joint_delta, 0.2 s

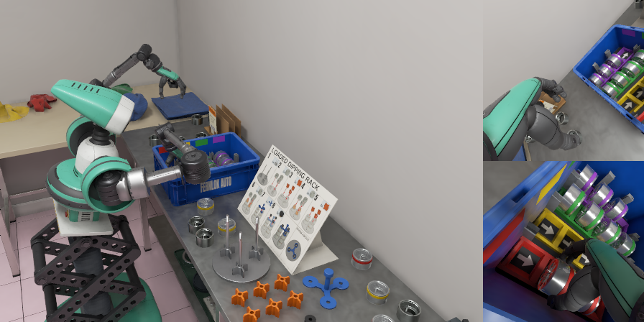R joints 114 16 -89 113 81 -92 97, 392 71 55, -33 0 -95, 95 -1 -33, 68, tips 15 5 124, 24 88 126, 7 87 126, -10 43 56, -22 41 51. L joints 151 70 -88 106 103 -94 26, 461 270 334, 0 0 -100, -97 25 0, 70, tips 15 -4 125, 24 -90 125, 6 -89 125, -10 -40 66, -21 -39 59. Torso joints 144. Base. Camera -84 -1572 1059, 38 79 -49, 90 -43 1

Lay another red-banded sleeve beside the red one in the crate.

R510508517496516488486501t499500500i500500500m500500500r500498507l501498506 L500500500500500500501501t500500500i500500500m500500500r500500500l499500500 B500500500
